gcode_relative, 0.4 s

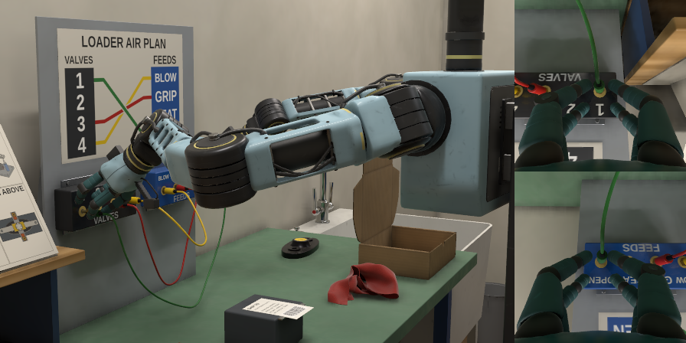R 712 -116 1168, 76 8 -65, -12 99 -1, 19, tips 19 -18 131, 19 17 131, -19 22 131, -19 -23 131. L 668 295 1167, 75 8 -65, -10 100 1, 20, tips 18 18 131, 19 -18 131, -19 -23 131, -19 23 131. Base. Camera -413 1306 1444, 56 -81 -15, -82 -57 0

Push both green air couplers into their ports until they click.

T1 G91 G1 X-13.9 Y-0.5 Z-1.5 A0.9 B-9.2 C-0.4 S7.2
T1 M100 (thumb) 0.0 5.5 0.0
T1 M100 (index) 0.0 -5.5 0.0
T1 M100 (middle) 0.0 -7.4 -0.1
T1 M100 (ring) 0.0 8.4 -0.3
T2 G91 G1 X-14.6 Y-1.6 Z-1.0 A1.0 B-8.9 C0.2 S7.2
T2 M100 (thumb) 0.0 -7.1 0.0
T2 M100 (index) 0.0 5.3 0.1
T2 M100 (middle) 0.0 6.2 0.0
T2 M100 (ring) 0.0 -8.1 -0.2
